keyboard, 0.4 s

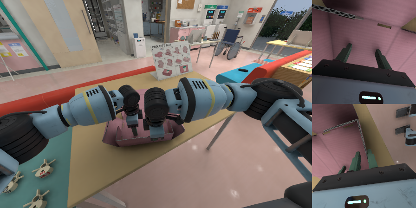R -4 406 256, -2 99 12, 13 12 -98, 21. L -109 458 335, 0 100 0, -14 0 99, 70. Base. Head -9 41. Camera 1253, 0 66 75, 100 0 0

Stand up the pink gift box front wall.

R> d1 f7 s5 k5 l1 x12
